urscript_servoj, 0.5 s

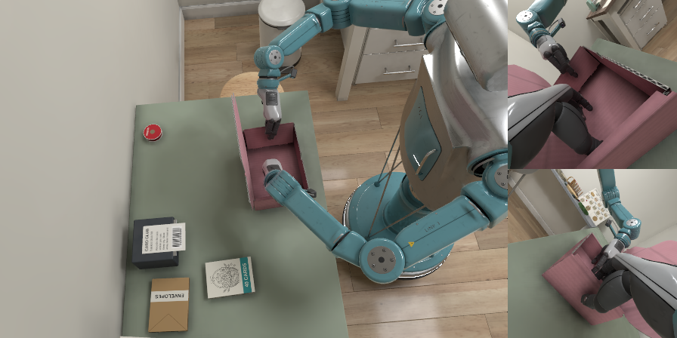R joints 74 41 -70 84 111 -54 -70, 551 -107 51, 19 26 -95, -7 97 25, 8, tips 15 33 124, 16 64 124, 6 47 63. L joints 81 27 -81 81 89 -52 -42, 563 48 17, 16 1 -99, -8 100 0, 48, tips 13 -3 124, 13 -89 125, 6 -44 73. Torso joints 245. Base. Camera 603 563 1143, 0 -45 -89, -100 8 -4
servoj([1.2835, 0.7102, -1.2157, 1.4733, 1.9380, -0.9405, -1.2295]) # right
rq_move(235) # right
set_thumb([0.015, 0.033, 0.124]) # right
set_index([0.016, 0.064, 0.124]) # right
set_middle([0.006, 0.047, 0.063]) # right
servoj([1.4058, 0.4794, -1.4104, 1.4096, 1.5608, -0.9086, -0.7354]) # left
rq_move(127) # left
set_thumb([0.013, -0.003, 0.124]) # left
set_index([0.013, -0.089, 0.125]) # left
set_middle([0.006, -0.044, 0.073]) # left
set_torso([0.245])
set_base([0.000, 0.000, 0.0000])

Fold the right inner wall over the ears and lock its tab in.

servoj([1.1605, 0.6945, -1.1107, 1.3888, 2.1001, -0.9472, -1.4214]) # right
rq_move(254) # right
set_thumb([0.016, 0.045, 0.121]) # right
set_index([0.017, 0.059, 0.123]) # right
set_middle([0.006, 0.045, 0.064]) # right
servoj([1.3818, 0.4728, -1.4119, 1.3783, 1.5774, -0.9029, -0.7766]) # left
rq_move(122) # left
set_thumb([0.015, -0.002, 0.124]) # left
set_index([0.015, -0.091, 0.125]) # left
set_torso([0.244])
set_base([0.000, 0.000, 0.0002])
